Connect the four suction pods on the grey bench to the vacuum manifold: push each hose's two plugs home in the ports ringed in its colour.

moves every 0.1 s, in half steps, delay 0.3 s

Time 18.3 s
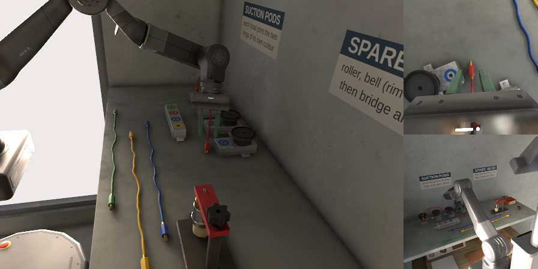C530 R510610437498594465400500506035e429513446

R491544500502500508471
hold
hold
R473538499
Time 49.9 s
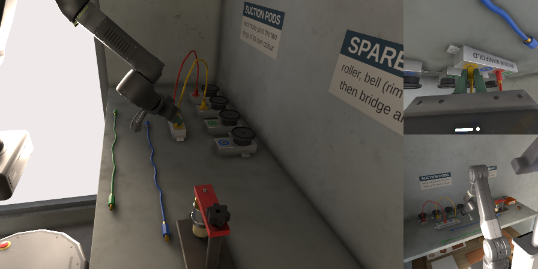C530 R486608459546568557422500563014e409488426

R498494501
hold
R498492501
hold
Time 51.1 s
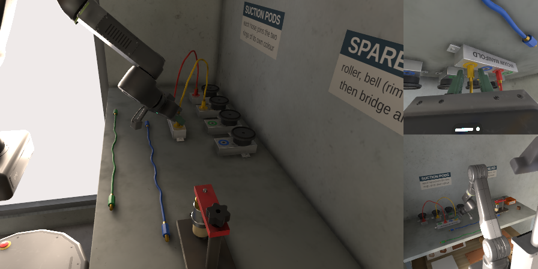C530 R486607459544571555422500563031e407487427

hold
R485480483
R471462467496502502500
R465462461491512509500
R466478465483520516504
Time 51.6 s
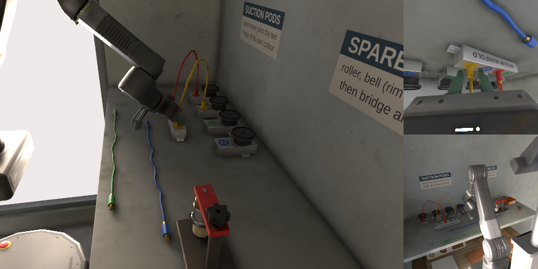C530 R486607460544571555422500563031e408487427

R472494473479524521500
R477502480479526521500
R482508484479526521500
R483510486481526522500
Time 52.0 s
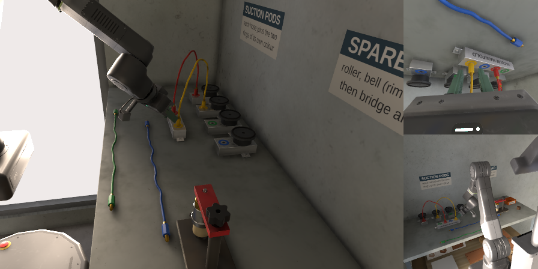C530 R480601452544577547427499569031e398480426

R482512489482526524500
R480512490482528524500
R480510494484528523500
R477510497489528523500
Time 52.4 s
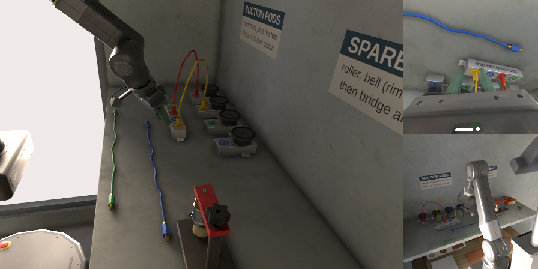C530 R475602448537589527441499581035e393479432

R476510500491530524500
R475508503491530524500
R475508507493530523500
R472508511495532522500
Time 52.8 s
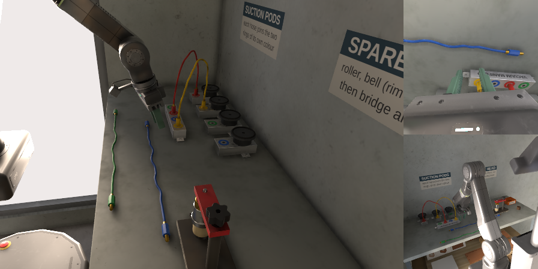C530 R471605447524596511459500591035e394480436

R471508513495532522500
R470508516497532521500
R469506519498532521500
R470506521500532520500
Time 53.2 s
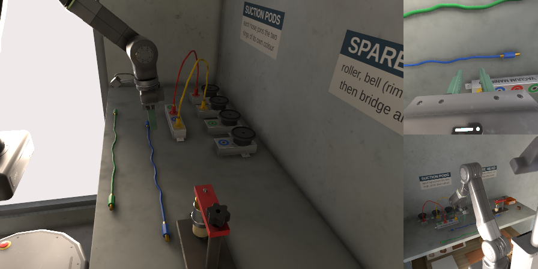C530 R466607449508600502481500598035e397482440

R469506523503532521500
R468506526505534520500
R467502529504534518500
R468500530506534517500
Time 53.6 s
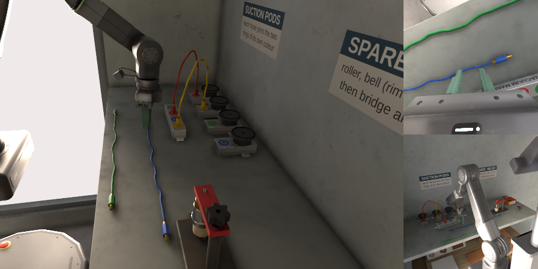C530 R460609453493600500506501600035e399484442

R466500531506534517500
R464500532508534518500
R465500534510534517500
R465498534509534516500
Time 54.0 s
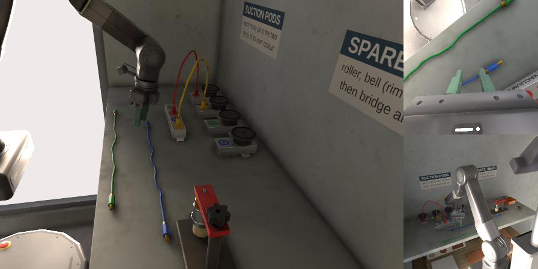C530 R453610459480598507531500595035e401486444

R463496535509534516500
R464494536511532515500
R467494537513532514500
R467494537515534513500
